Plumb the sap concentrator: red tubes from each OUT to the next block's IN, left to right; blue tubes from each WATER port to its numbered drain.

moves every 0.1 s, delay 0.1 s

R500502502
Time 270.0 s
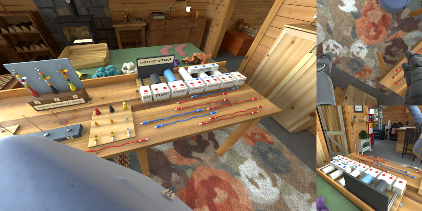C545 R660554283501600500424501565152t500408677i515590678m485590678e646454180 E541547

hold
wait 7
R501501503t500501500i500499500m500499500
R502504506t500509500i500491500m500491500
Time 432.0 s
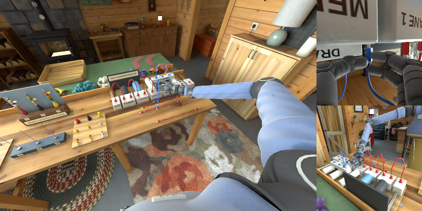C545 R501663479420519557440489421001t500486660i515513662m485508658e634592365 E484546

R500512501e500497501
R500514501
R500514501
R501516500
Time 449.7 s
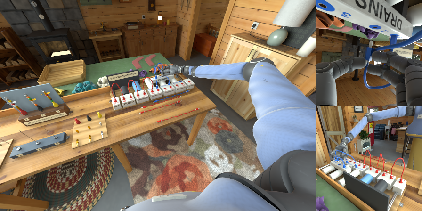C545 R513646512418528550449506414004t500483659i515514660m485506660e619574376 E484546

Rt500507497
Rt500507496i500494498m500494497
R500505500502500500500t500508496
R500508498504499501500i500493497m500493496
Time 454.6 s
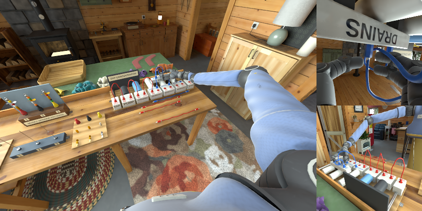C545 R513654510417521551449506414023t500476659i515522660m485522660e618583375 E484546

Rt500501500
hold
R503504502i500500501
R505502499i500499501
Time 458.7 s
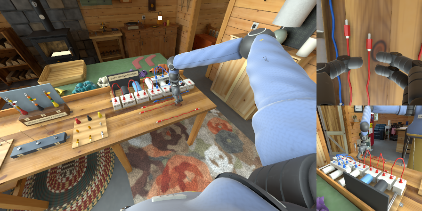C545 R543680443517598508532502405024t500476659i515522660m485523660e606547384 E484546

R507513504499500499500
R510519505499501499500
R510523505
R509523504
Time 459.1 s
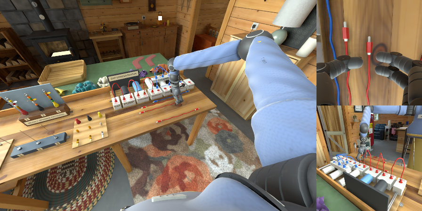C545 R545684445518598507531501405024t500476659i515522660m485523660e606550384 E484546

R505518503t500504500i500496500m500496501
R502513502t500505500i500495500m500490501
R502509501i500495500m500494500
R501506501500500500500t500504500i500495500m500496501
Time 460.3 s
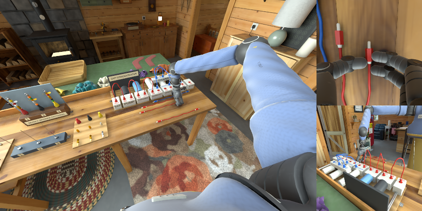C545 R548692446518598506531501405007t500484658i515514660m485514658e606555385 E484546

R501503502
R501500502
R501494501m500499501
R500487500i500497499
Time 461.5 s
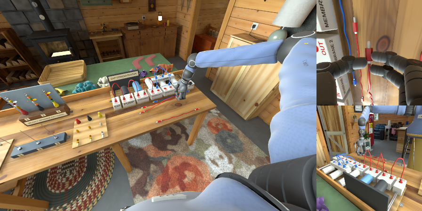C545 R544669444479596519528524407006t500484658i515513660m485512660e636546368 E484546

R495479499508498531500
R494478497509498534500t500508496i500492496m500495497
R492475497511498537500t500508495i500491496m500494497e549523447
R493472496511498538500t500509495
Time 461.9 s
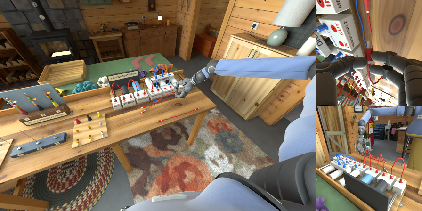C545 R540658443440575529514546412005t500485659i515513661m485512660e659555348 E484546

R492470497511498538500i500490496
R490471497511498536500t500510494i500490495m500493496
R488468498511498535500
R488466498510498535500t500511494i500489495
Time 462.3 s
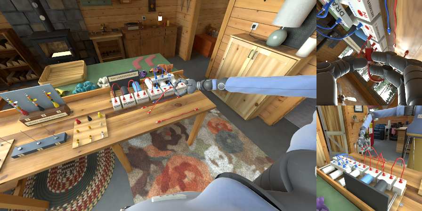C545 R534643441412531536489561421004t500485659i515513661m485511660e669566335 E484546

R487466498510498535500e491530507
R486466499510498535500t500512493i500488494m500492496e482535516
R481466499510498535500
R477467499510498535500t500513492i500487493m500491495
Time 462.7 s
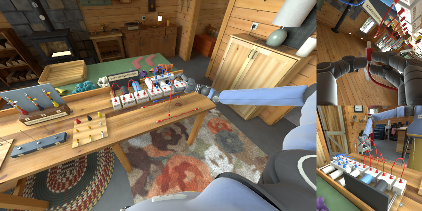C545 R528625440408483534463560429004t500485659i515513661m485510659e666578339 E484546

R472478500507499529500
R469491503503500522500t500514491i500486493m500491495
R469508508496499510500e472523518
R471525515488499499500t500515491i500485492m500491495e485503513
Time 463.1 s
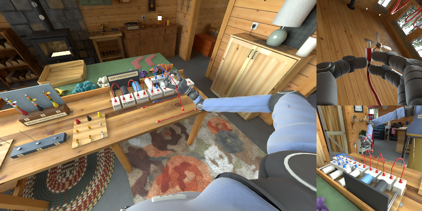C545 R516616440419450530445549432003t500486659i515513661m485509659e650598348 E484546

R477538522480498490500
R483546528474497483500t500516490i500484492m500490495
R489550533469497478500
R491551535467497476500t500517489i500483491m500489494e507457509
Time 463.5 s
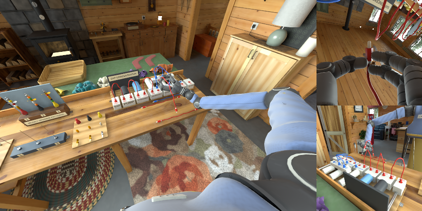C545 R507631450412474538454533418002t500486659i515513661m485509659e647597352 E484546

R494547534470497478500e499459514
R494541532474497480500t500518488i500482490m500489493
R495532527479498484500
R495524522484499487500t500519487i500481489m500488493
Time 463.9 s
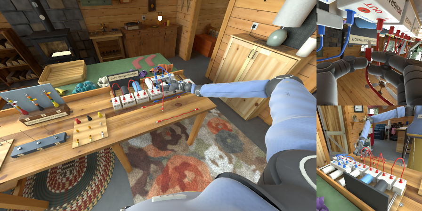C545 R503651463408514536465508407002t500486660i515513662m485508659e644585359 E484546

R497516516490499491500
R497508511495500495500t500520486i500480489
R499504505498500498500
hold
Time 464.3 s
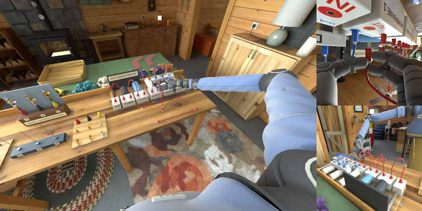C545 R501657468410527533466500406002t500486660i515513662m485508659e638581363 E484546

Rt500517488i500483490m500490494
Rt500514491i500485492m500493496
Rt500512493i500487494m500494497
Ri500487493
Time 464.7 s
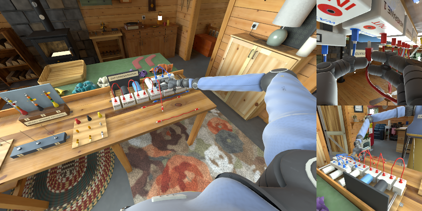C545 R502656468410528532466500406002t500486660i515513662m485508659e638581364 E484546

hold
hold
hold
hold
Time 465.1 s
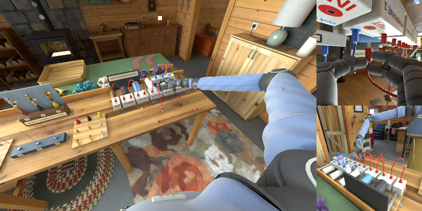C545 R502656468410528532466500406002t500485660i515512662m485508660e638581364 E484546

hold
R502504501499500504500
R503507501499501508500
R504510502499501512500t500514491i500486492m500492495
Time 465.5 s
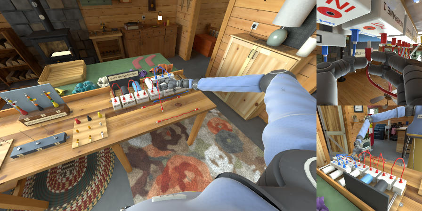C545 R502657468409525532466498406002t500485660i515512662m485508660e638582364 E484546

R504511501500501512500
R503513502500501509500t500516489i500484491m500491494
R501513502t500518488i500483490m500489494
R500512501t500515490i500485492m500492495
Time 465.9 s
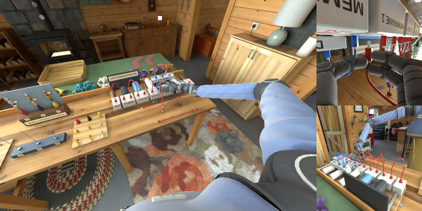C545 R503660469407512534465493406002t500485660i515512662m485508659e637592362 E484546

R500511500t500513492i500487493m500494497
R501509501e501496501
R501507501
Rt500515490i500485492m500492495
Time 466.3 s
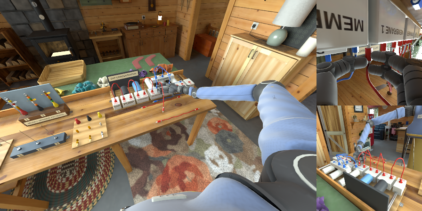C545 R503663468407512534465493406002t500485660i515512662m485508659e636594362 E484546

Rt500517489i500484491m500490494
Rt500519487i500482490m500488493
Rt500521485i500480488m500487492
Rt500523483i500478487m500485491
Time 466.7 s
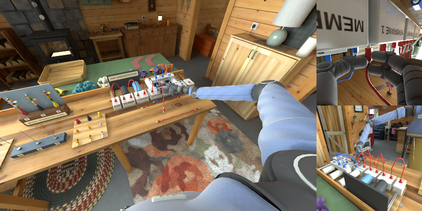C545 R503663469407512534465493406002t500486660i515512662m485507659e635594362 E484546

Rt500524482i500478486m500485490
R500505501
R500507501i500477486
R500509501
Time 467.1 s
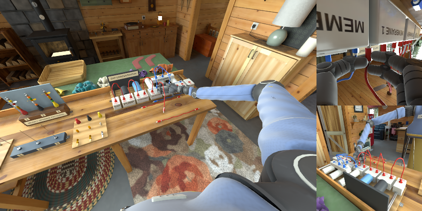C545 R503663469407512534465493406001t500486660i515513662m485507659e635594362 E484546

R500511500
R500513500
R500513501
R500515501
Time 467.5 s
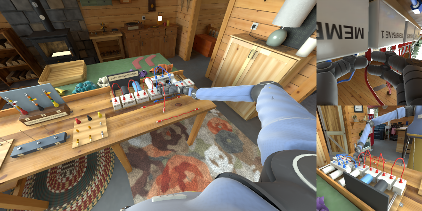C545 R504665469407511534465494406001t500486660i515512662m485507659e635596363 E484546

R501518501
R501519501
R501519501
hold
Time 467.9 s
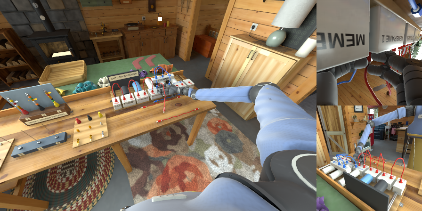C545 R504666471407511534465494406001t500486660i515513662m485506659e634598365 E484546

hold
R500508501
R500502501
R500500502
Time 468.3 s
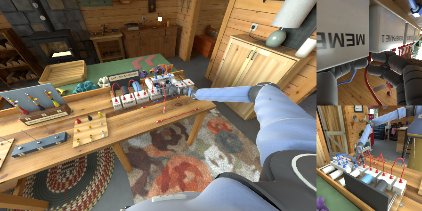C545 R504666471407512534465493406001t500486660i515513662m485506659e634597365 E484546

hold
hold
R499499500t500523483i500477486m500486491
Rt500516488i500484490m500493494
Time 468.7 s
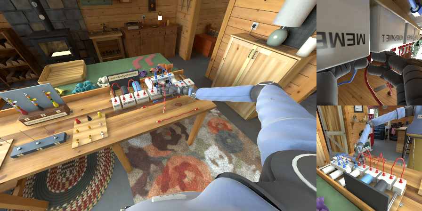C545 R503666469407512534465492407001t500486660i515513662m485507659e634596362 E484546

R500498500t500502496i500499495m500506499
R501498500t500491498i500509498m500515501
R504498499t500490499i500511498m500515501
R510500496t500489500i500510500m500513502
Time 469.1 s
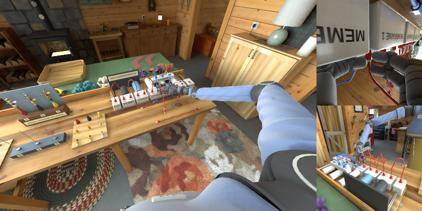C545 R503665468407512534465493406011t500482658i515516660m485516659e635596361 E484546

R521500493t500496500i500505500m500505501
R530500490i500501500
R539500483m500499500e532484479
R545501477e536481475
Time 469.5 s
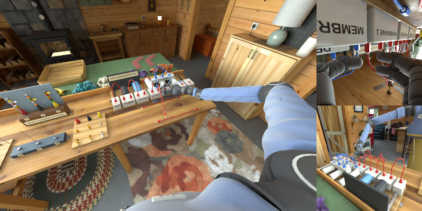C545 R513663464407512534465493407025t500475658i515523660m485524660e642593358 E484546

R546501473m500499500e537481472
R540502473
R529503480
R518503488
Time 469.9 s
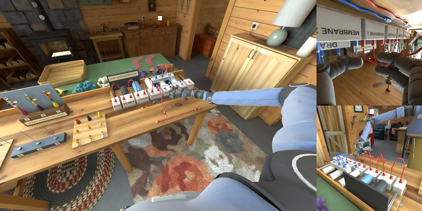C545 R530663452407512534465493407025t500476658i515523660m485523660e655588347 E484546

R508503495
hold
hold
hold
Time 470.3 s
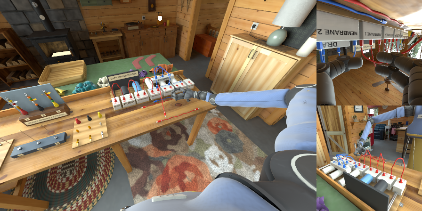C545 R534663450407512534465493406025t500476658i515523660m485523660e658587344 E484546

hold
hold
R498502495498503498500
R496502488495506495500
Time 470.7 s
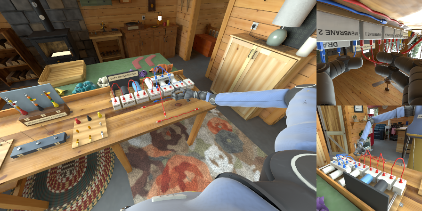C545 R533663450407512534465493407025t500476658i515523660m485523660e658587344 E484546

R493501479492511492500
R489501471489515489500
R486502465487518486500
R485503462486520484500
